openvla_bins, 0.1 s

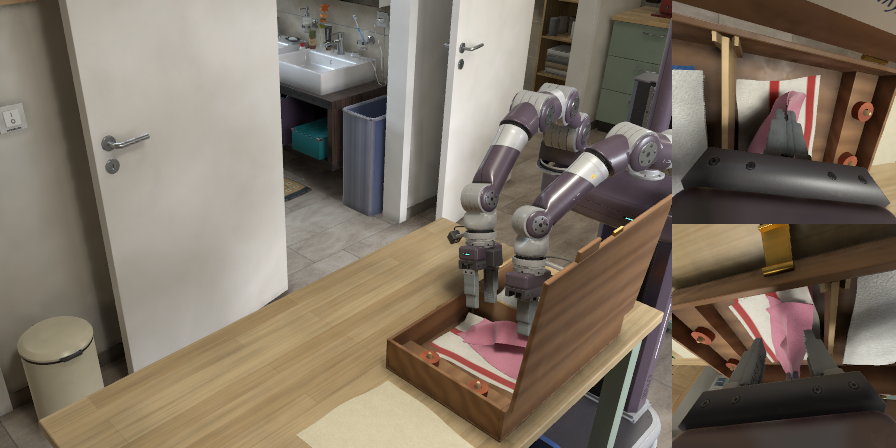R 321 166 1482, 4 99 11, 76 -10 65, 54. L 395 218 1400, -1 99 15, -74 9 -66, 3. Base. Camera 953, 0 -88 -47

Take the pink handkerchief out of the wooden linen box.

129 134 129 128 128 127 147 128 128 128 128 128 128 12 128 128 128
